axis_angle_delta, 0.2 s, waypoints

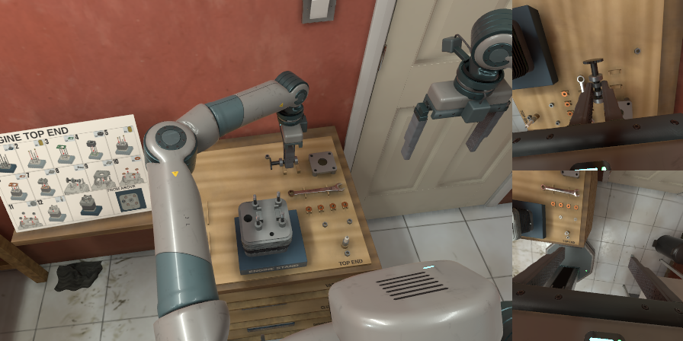R 454 -259 384, 0 0 -100, 0 -100 0, 128. L 669 11 116, -7 0 -100, 100 0 -7, 17. Base. Camera -5 151 1017, 59 -4 -81, -12 -99 -4

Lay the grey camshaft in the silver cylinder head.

right position: 0.0 0.0 0.0; rotation: -0.95 0.32 -0.06 0.1
left position: -4.3 1.8 6.1; rotation: -0.11 -0.99 0.03 0.5; gripper: 0.9
base: 0.0 0.0 0.0
